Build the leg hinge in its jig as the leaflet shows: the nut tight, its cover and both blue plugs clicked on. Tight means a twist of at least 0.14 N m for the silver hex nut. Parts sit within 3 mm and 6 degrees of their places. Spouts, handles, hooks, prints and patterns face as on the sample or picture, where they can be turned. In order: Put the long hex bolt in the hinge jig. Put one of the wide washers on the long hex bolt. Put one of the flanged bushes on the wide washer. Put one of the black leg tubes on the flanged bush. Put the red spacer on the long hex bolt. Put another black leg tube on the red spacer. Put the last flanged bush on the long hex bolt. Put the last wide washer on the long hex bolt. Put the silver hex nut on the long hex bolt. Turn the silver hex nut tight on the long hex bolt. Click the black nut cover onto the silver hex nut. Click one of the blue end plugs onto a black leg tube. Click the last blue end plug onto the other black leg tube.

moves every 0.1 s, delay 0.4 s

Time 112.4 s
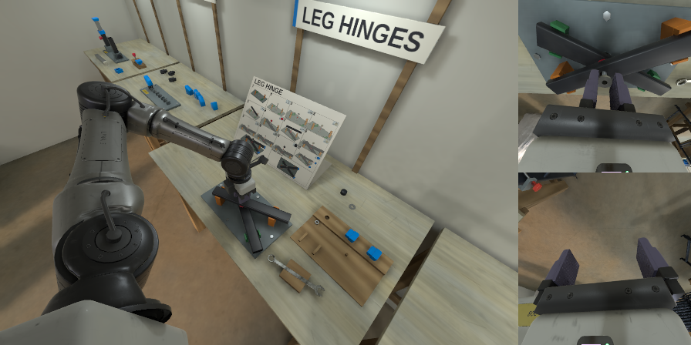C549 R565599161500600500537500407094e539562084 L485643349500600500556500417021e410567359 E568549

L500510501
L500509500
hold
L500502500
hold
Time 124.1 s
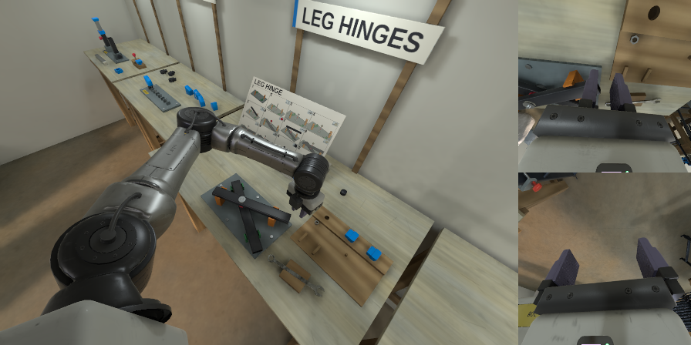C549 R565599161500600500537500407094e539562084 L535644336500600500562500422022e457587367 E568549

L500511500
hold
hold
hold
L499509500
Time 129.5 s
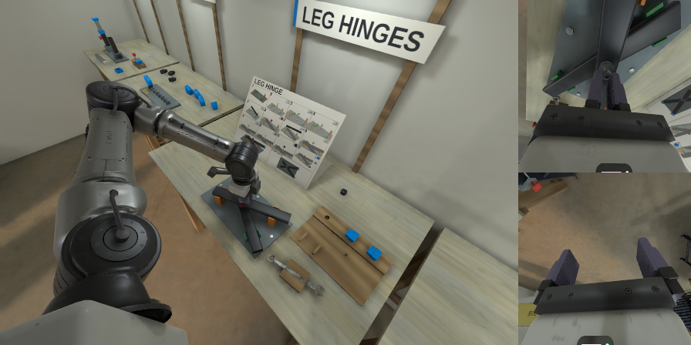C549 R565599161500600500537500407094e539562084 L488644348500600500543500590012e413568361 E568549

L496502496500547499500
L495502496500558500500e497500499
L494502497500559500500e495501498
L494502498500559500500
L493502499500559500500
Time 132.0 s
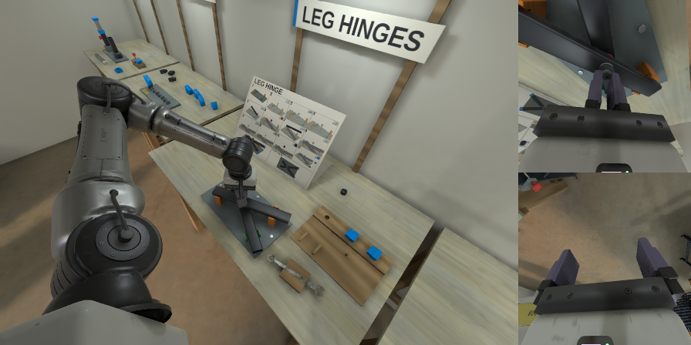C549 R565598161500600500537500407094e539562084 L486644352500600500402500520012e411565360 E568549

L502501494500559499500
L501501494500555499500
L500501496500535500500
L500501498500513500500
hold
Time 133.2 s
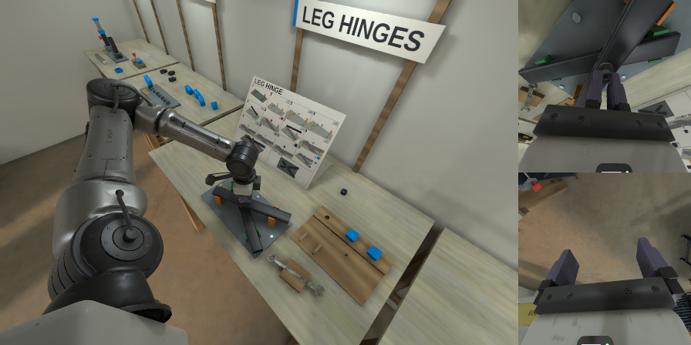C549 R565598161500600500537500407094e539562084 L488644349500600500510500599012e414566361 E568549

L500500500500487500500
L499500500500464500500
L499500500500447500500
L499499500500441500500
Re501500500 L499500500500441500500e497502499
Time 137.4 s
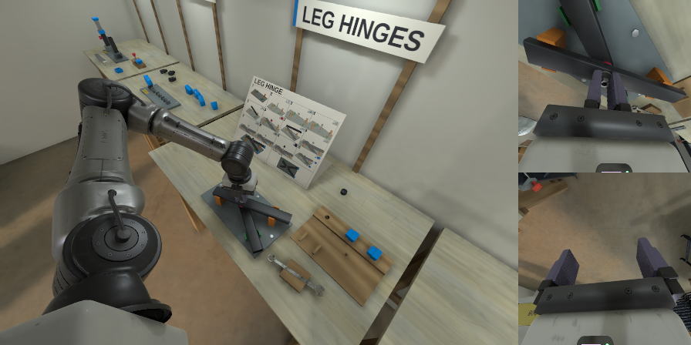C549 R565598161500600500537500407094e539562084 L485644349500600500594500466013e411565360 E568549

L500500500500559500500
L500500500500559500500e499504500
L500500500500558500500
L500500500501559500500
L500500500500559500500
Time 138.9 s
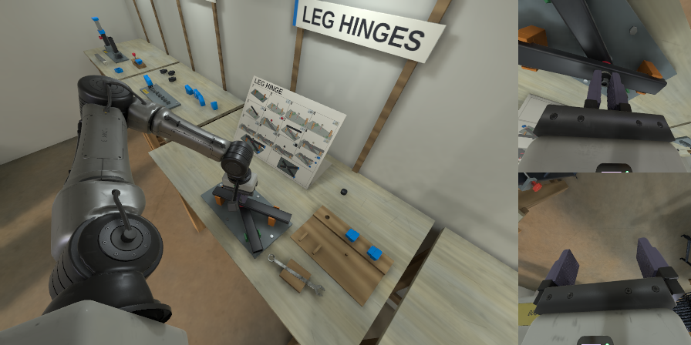C549 R565598161500600500537500407094e539562084 L485644349500600500409500541013e411564360 E568549

L501500500500538500507
L500500500500518500500
hold
hold
hold
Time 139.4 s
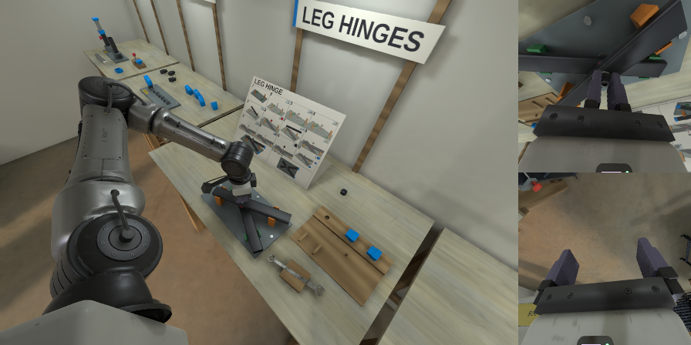C549 R565599161500600500537500407094e539562084 L485644349500600500490500600013e411565360 E568549

hold
hold
L500500500500476500500
L500500500500452500500
L500500500500442500500
L500500500500442500500
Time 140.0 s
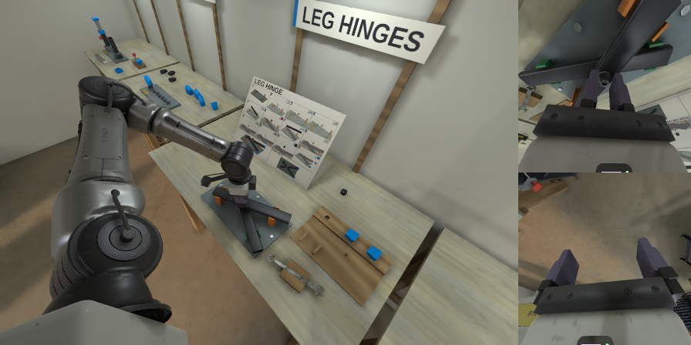C549 R565599161500600500537500407094e539562084 L485644349500600500506500600020e411565360 E568549

L500500500500441500500
L501500500500441500500
L501500500500441500500
L500500500500441500500
L500500500500441500500e498502500
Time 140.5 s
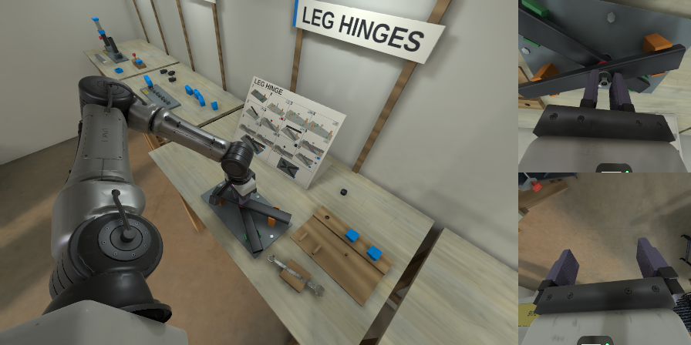C549 R565599161500600500537500407094e539562084 L485645349500600500428500570020e411565360 E568549

L500500500500441500500
L500500500500441500500
L499500500500441500500
L500500500500441500500
L500500500500441500500
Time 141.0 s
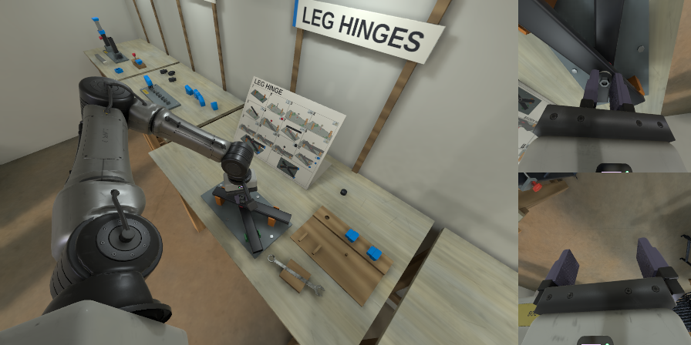C549 R565599161500600500537500407094e539563084 L485645349500600500405500470020e411565360 E568549

L500500500500441500500
L500500500500441500500e498502500
L500500500500441500500
L500500500500442500500
L500500500500441500500
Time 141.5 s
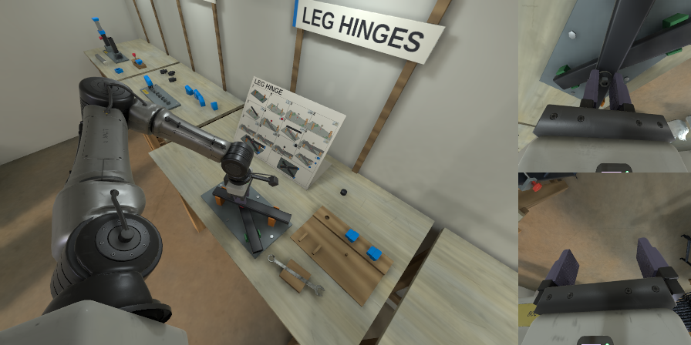C549 R565599161500600500537500407094e539563084 L485645349500600500481500402020e411565360 E568549

L500500500500441500500
L500500500500441500500
L500500500500441500500
L500500500500441500500e498503500
L500500500500441500500
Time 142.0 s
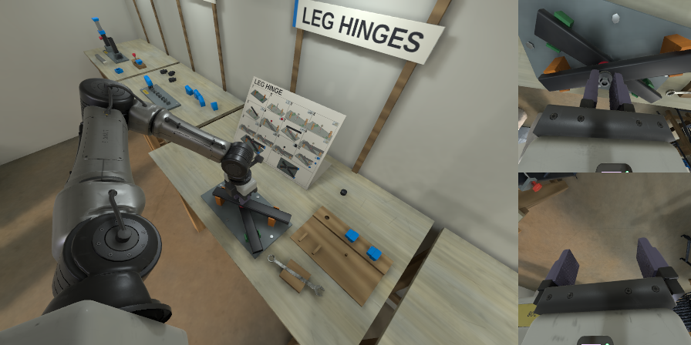C549 R565599161500600500537500407094e539563084 L485645349500600500577500436020e411566360 E568549

L500500500500441499500
L500500500500445499480
L500500500500462500500
L500500500500482500500
hold
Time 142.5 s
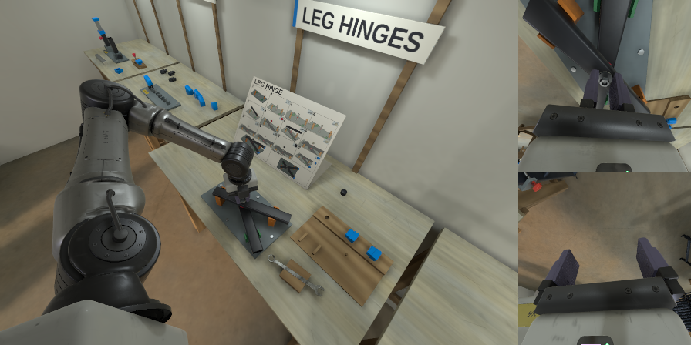C549 R565599161500600500537500407094e539563084 L485645349500600500593500537020e411566360 E568549

hold
hold
hold
hold
L500500500500524500500
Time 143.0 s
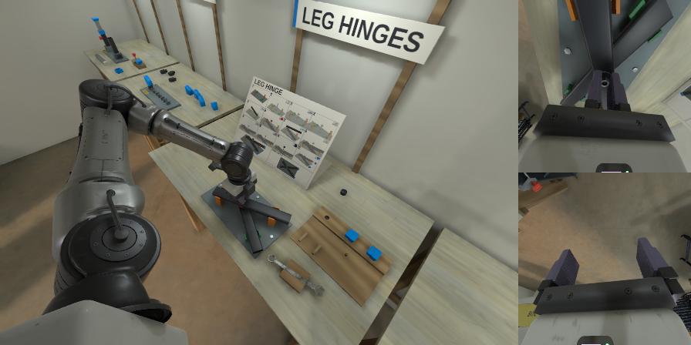C549 R565599161500600500537500407094e539563084 L485645349500600500566500575012e411566360 E568549

L500500500500548501500
L500500500500558501500
L500500500500558500500
L499500500500559500500
L499500500500559500500e499502500
L500500500500559500500
L500500500500559501500
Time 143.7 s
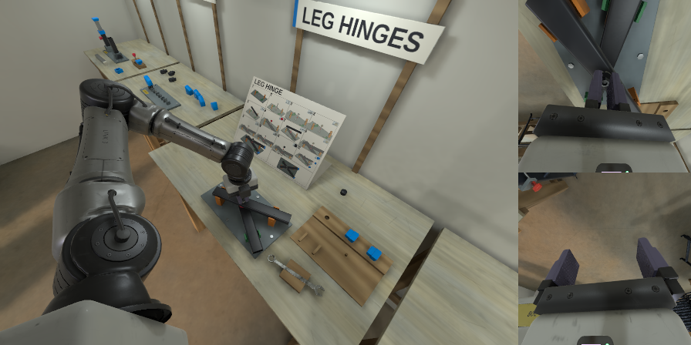C549 R565599161500600500537500407094e539563084 L485645349500600500596500529012e411566360 E568549

L500500500500559501500
L500500500500559500500
L500500500500559500500
L500500500500559500500
L500500500500559500500
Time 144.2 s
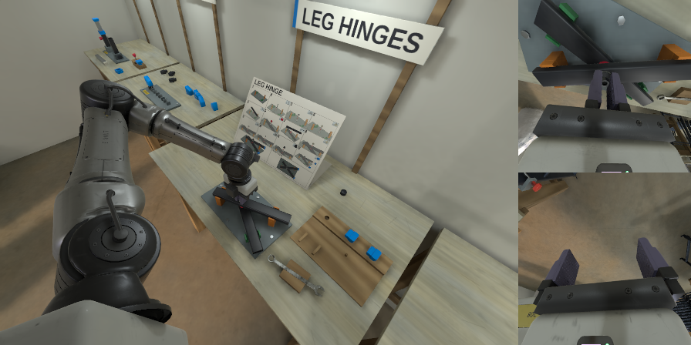C549 R565599161500600500537500407094e539563084 L485645349500600500571500430012e411567360 E568549

L500500500500559500500
L500500500500559499500e498502499
L500500500500559499500
L500500500500559500500
L500500500500559500500
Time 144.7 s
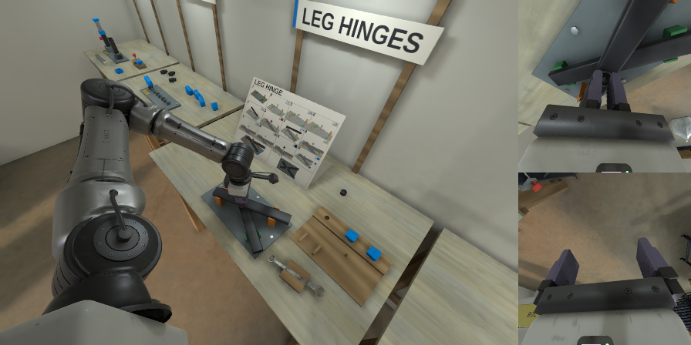C549 R565599161500600500537500407094e539563084 L485645349500600500473500404012e412566360 E568549

L500500500500559500500
L500500500500559500500
L500500500500559500500
L500500500500559500500
L500500500500559500500
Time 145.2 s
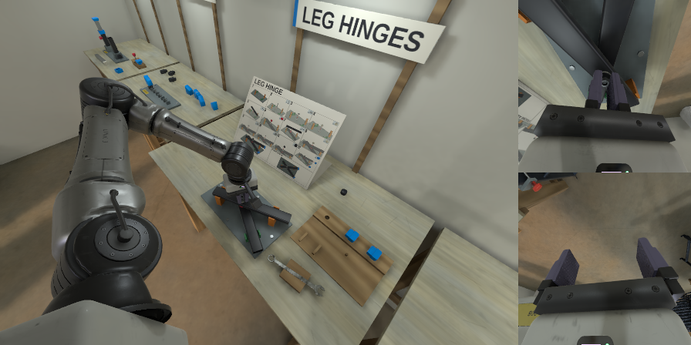C549 R565599161500600500537500407094e539562084 L485645349500600500402500478012e411565360 E568549

L500500500500559500500
L500500500500559500500e499501500
L500500500499556500510
L500500500499538500509
L500500500500517500500
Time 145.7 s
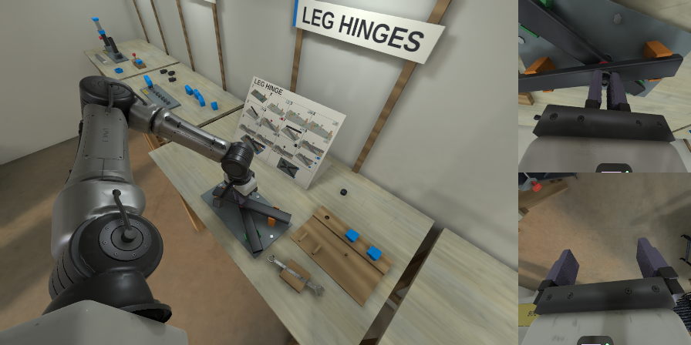C549 R565599161500600500537500407094e539562084 L485645349500600500434499575012e412565360 E568549

L500500499500505500500
hold
hold
hold
hold
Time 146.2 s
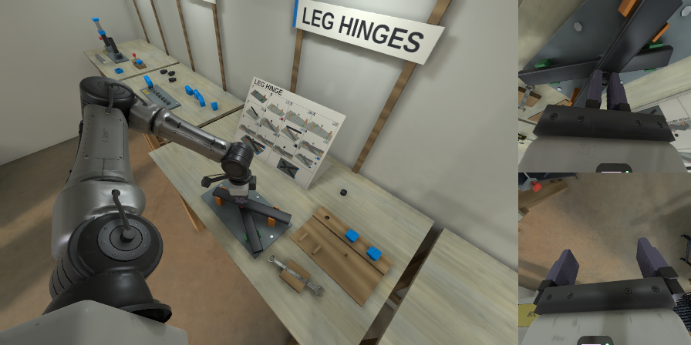C549 R565599161500600500537500407094e539563084 L485645349500600500506500600015e412565360 E568549

hold
L500500500500476500500
L500500500500452500500
L500500500500441500500
L500500500500441500500
L500500500500440500500
L500500501500440500500e498502500
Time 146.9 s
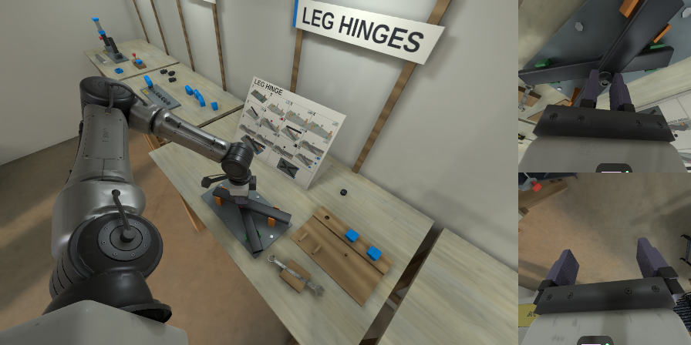C549 R565599161500600500537500407094e539563084 L485645349500600500495500600021e412565360 E568549

L500500501500441500500
L500500500500441500500
L500500499500441500500
L500499500500441500500
L500500500500440500500
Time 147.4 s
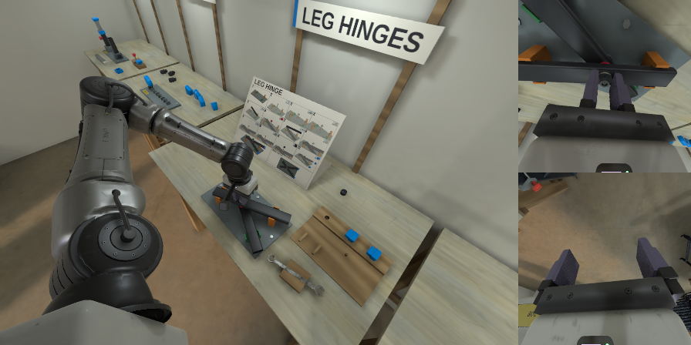C549 R565599161500600500537500407094e539563084 L485645349500600500410500543021e411565360 E568549

L500500500500440500500
L500500500500440500500e499503500
L500500500499440500500
L500500500499441500500
L500500500500441500500
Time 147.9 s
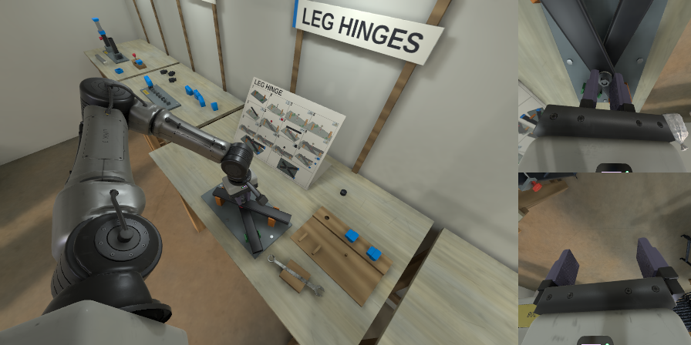C549 R565599161500600500537500407094e539563084 L485646349500600500420500440021e411565360 E568549

L500500500500440500500
L500500500500441500500
L500500500500441500500
L500500500500440500500
L500500500500440500500e499504500
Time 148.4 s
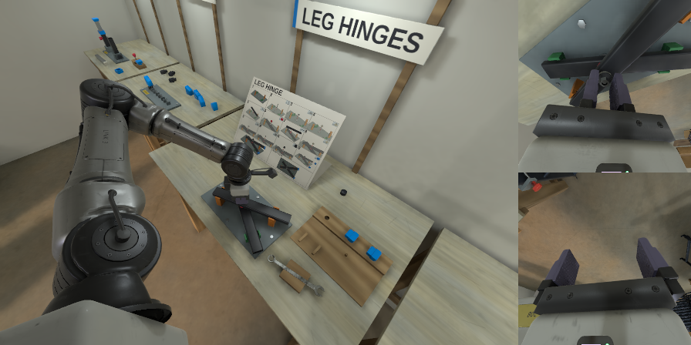C549 R565599161500600500537500407094e539563084 L485645349500600500515500401021e411566360 E568549

L500500500500441500500
L500500500500441500500
L500500500500444500479
L500500500500462500500
L500500500500482500500
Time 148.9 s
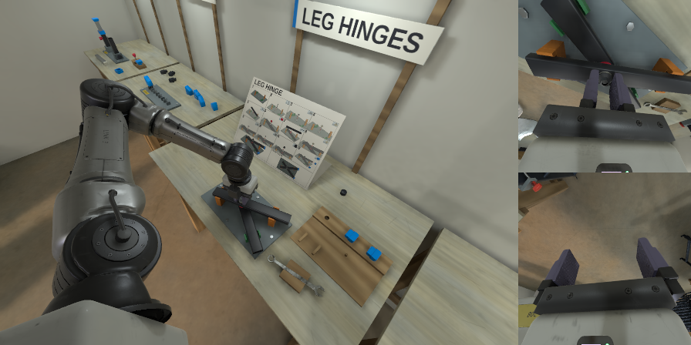C549 R565599161500600500537500407094e539563084 L485646349500600500595500467021e411566360 E568549

hold
hold
hold
hold
hold
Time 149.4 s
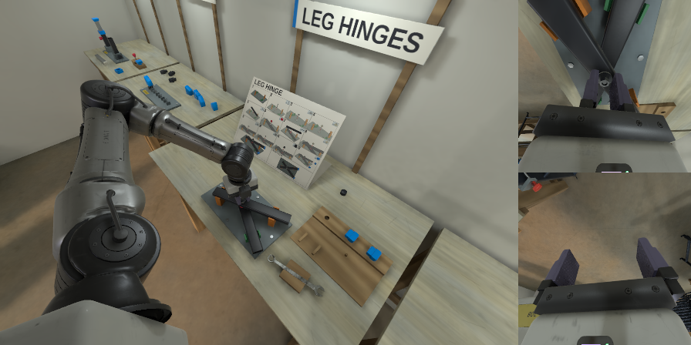C549 R565599161500600500537500407094e539563084 L485645349500600500590500543020e411567360 E568549

L500500500500524500500
L500500500500548500500
L500500500500558500500
L500500500500559500500
L500500500500559500500
L500500500500560500500e499502500
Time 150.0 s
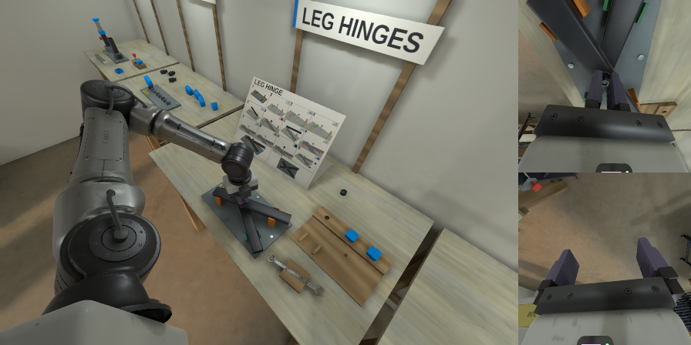C549 R565599161500600500537500407094e539563084 L485645349500600500595500532012e411567360 E568549

L500500500500560500500
L500500500500559500500
L500500500500559500500
L500500500500560500500
L500500500500559500500
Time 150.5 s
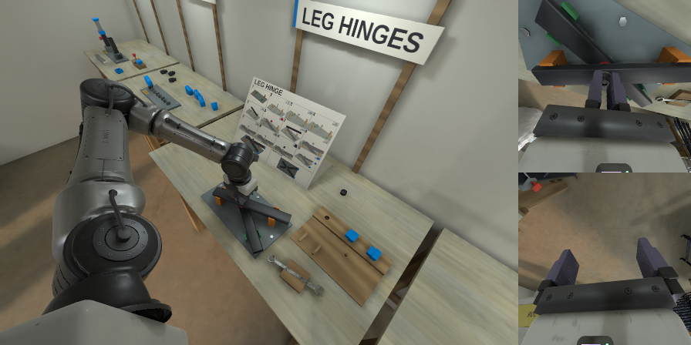C549 R565599161500600500537500407094e539563084 L485646349500600500573500432012e411566360 E568549

L500500500500560500500
L500500500500560500500
L500500500500559500500
L500500500500559500500e499502500
L500500500501559500500
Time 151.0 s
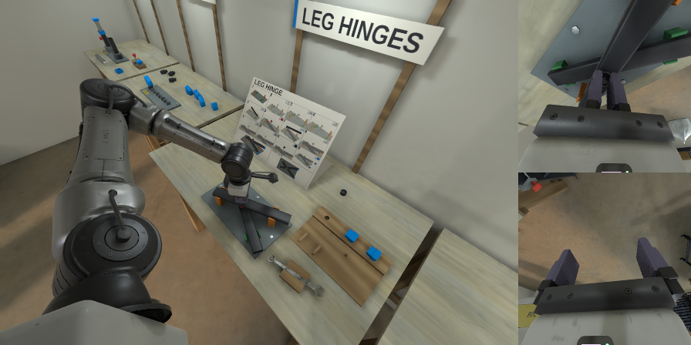C549 R565599161500600500537500407094e539563084 L485646349500600500475500403012e411566360 E568549

L500500500501560500500
L500500500500560500500
L500500500500560500500
L500500500500559500500
L500500500500559500500
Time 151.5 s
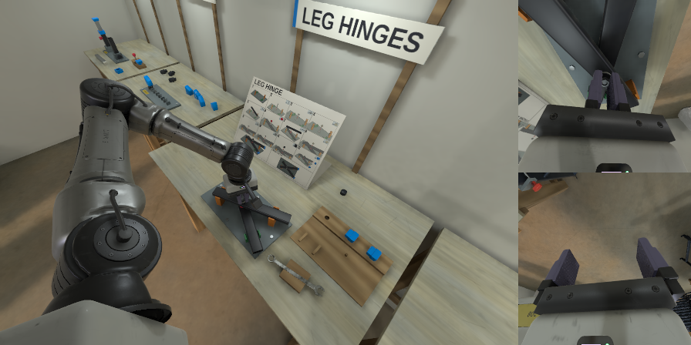C549 R565599161500600500537500407094e539563084 L485645349500600500403500477012e411566360 E568549

L500500500500559500500
L500500500500560500500e499501500
L500500500500556500510
L500500500500538500509
L500500500500518500500
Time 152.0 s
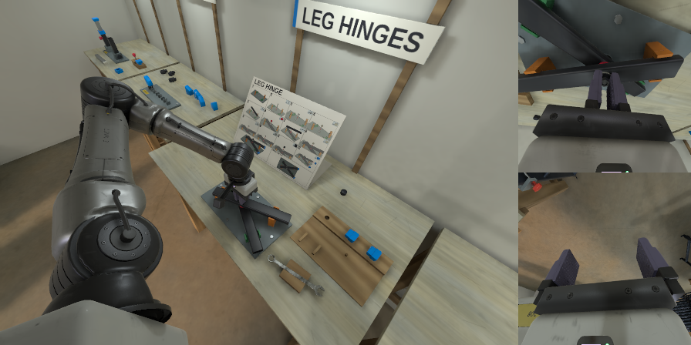C549 R565599161500600500537500407094e539563084 L485645349500600500434500575012e412565360 E568549

hold
hold
hold
hold
hold
